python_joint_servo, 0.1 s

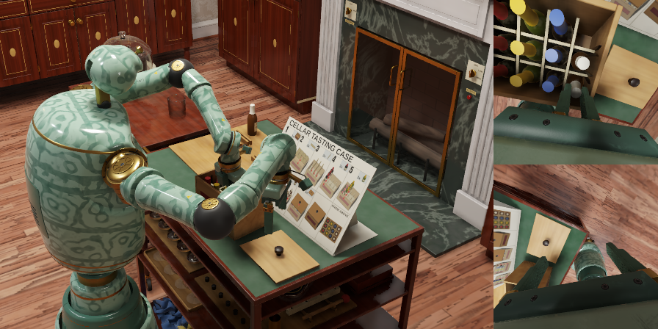R joints 121 75 -101 113 -122 120 -137, 420 -383 1039, 0 0 -100, -72 -70 0, 110. L joints 117 -10 -118 87 125 -74 124, 436 -88 917, 12 3 -99, 23 -97 0, 18. Torso joints 293. Base. Camera -286 -1653 2072, 38 77 -51, 90 -44 0
right.servo_j([2.111, 1.315, -1.759, 1.978, -2.122, 2.100, -2.393])
right.gripper.move(0.110)
left.servo_j([2.039, -0.170, -2.057, 1.519, 2.174, -1.298, 2.173])
left.gripper.move(0.018)
torso.move(0.293)
base.move(0.000, 0.000, 0.000)

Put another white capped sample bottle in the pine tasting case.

right.servo_j([2.111, 1.315, -1.759, 1.977, -2.122, 2.099, -2.393])
left.servo_j([2.039, -0.170, -2.059, 1.523, 2.162, -1.290, 2.177])
left.gripper.move(0.033)
